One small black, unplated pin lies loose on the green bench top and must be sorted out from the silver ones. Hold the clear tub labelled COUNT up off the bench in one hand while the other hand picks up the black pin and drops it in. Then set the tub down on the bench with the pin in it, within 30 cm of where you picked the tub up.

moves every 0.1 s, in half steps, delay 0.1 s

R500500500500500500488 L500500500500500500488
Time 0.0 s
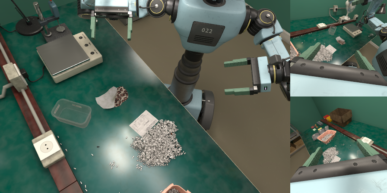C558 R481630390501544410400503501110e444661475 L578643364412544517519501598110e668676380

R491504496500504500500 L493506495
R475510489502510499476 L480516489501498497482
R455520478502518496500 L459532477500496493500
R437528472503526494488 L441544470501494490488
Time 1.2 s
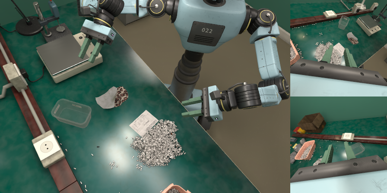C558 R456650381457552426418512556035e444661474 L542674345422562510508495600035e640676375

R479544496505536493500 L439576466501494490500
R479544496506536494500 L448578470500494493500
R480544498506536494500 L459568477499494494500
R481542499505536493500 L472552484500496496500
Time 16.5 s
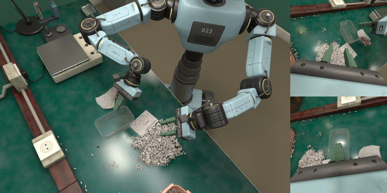C558 R482706364455572447428507569000e451669443 L528694337426567506503494600035e626677377

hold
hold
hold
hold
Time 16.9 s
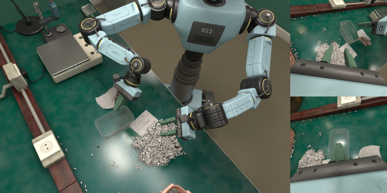C558 R482706364455572447428507569000e451669443 L528694337426567506503494600035e626677377

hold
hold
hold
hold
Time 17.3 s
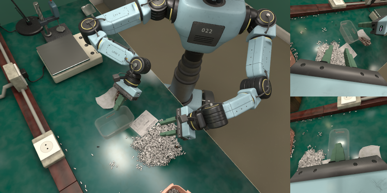C558 R482706364455572447428507569000e451669443 L528694337426567506503494600035e626677377

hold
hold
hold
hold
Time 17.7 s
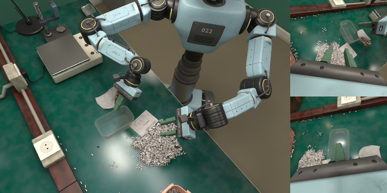C558 R482706364455572447428507569000e451669443 L528694337426567506503494600035e626677377

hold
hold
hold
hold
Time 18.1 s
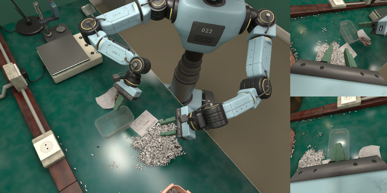C558 R482706364455572447428507569000e451669443 L528694337426567506503494600035e626677377

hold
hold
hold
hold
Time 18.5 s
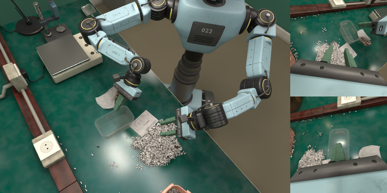C558 R482706364455572447428507569000e451669443 L528694337426567506503494600035e626677377

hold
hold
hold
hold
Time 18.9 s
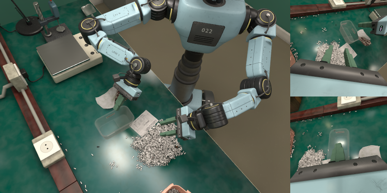C558 R482706364455572447428507569000e451669443 L528694337426567506503494600035e626677377

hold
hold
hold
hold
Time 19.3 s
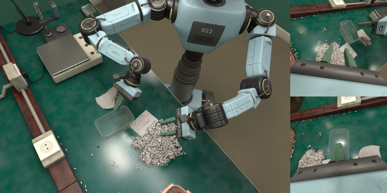C558 R482706364455572447428507569000e451669443 L528694337426567506503494600035e626677377

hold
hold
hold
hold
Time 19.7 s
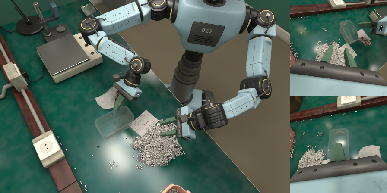C558 R482706364455572447428507569000e451669443 L528694337426567506503494600035e626677377

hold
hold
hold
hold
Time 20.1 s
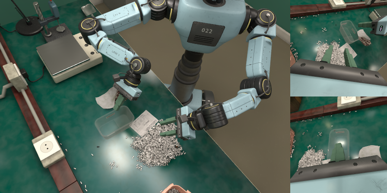C558 R482706364455572447428507569000e451669443 L528694337426567506503494600035e626677377

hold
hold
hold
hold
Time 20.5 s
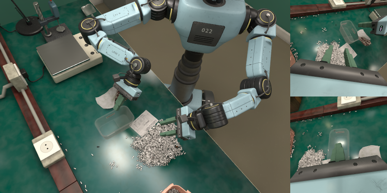C558 R482706364455572447428507569000e451669443 L528694337426567506503494600035e626677377

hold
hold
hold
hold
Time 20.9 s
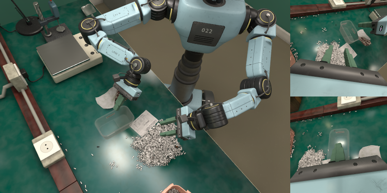C558 R482706364455572447428507569000e451669443 L528694337426567506503494600035e626677377

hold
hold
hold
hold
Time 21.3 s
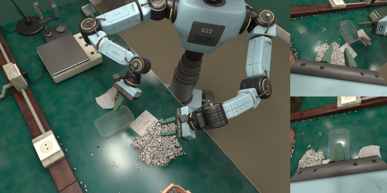C558 R482706364455572447428507569000e451669443 L528694337426567506503494600035e626677377

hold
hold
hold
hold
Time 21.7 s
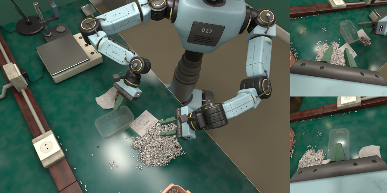C558 R482706364455572447428507569000e451669443 L528694337426567506503494600035e626677377

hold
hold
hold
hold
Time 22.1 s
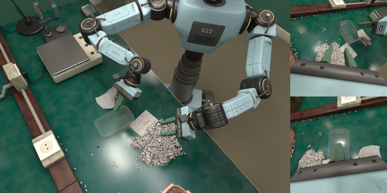C558 R482706364455572447428507569000e451669443 L528694337426567506503494600035e626677377

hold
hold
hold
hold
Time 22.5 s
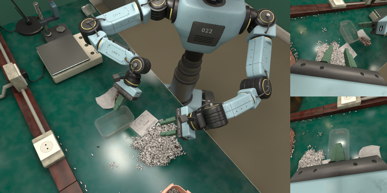C558 R482706364455572447428507569000e451669443 L528693337426567506503494600035e626677377

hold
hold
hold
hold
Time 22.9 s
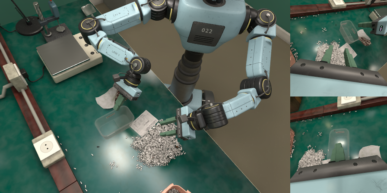C558 R482706364455572447428507569000e451669443 L528694337426567506503494600035e626677377

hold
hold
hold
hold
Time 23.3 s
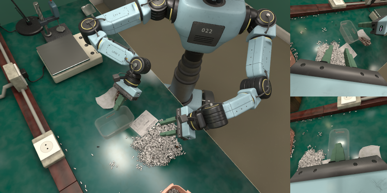C558 R482706364455572447428507569000e451669443 L528694337426567506503494600035e626677377

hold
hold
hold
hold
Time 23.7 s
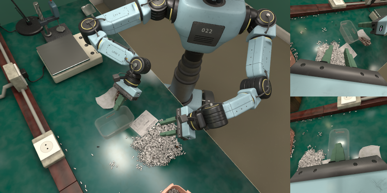C558 R482706364455572447428507569000e451669443 L528694337426567506503494600035e626677377

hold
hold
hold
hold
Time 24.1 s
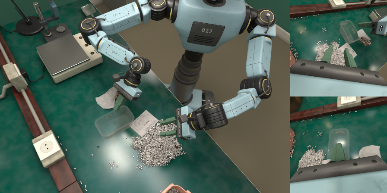C558 R482706364455572447428507569000e451669443 L528694337426567506503494600035e626677377

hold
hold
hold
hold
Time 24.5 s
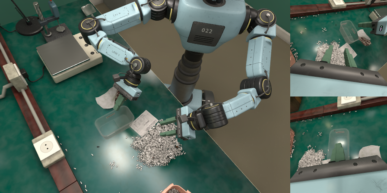C558 R482706364455572447428507569000e451669443 L528694337426567506503494600035e626677377

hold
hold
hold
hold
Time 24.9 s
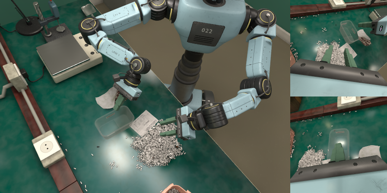C558 R482706364455572447428507569000e451669443 L528694337426567506503494600035e626677377

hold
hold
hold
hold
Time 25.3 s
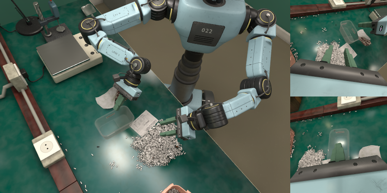C558 R482706364455572447428507569000e451669443 L528694337426567506503494600035e626677377

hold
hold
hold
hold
